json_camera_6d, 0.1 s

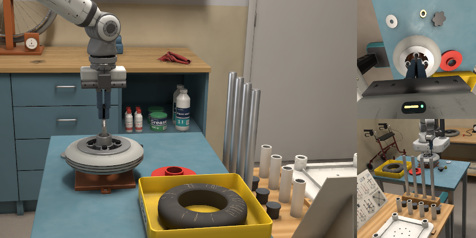R -194 -14 1244, -4 95 31, 98 -3 22, 5. Base. Camera 534, 4 -95 -30
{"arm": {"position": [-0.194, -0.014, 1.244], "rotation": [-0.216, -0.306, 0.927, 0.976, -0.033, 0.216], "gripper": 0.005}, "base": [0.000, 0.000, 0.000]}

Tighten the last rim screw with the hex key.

{"arm": {"position": [-0.194, -0.014, 1.244], "rotation": [0.309, -0.280, 0.909, 0.950, 0.125, -0.285], "gripper": 0.000}, "base": [0.000, 0.000, 0.000]}
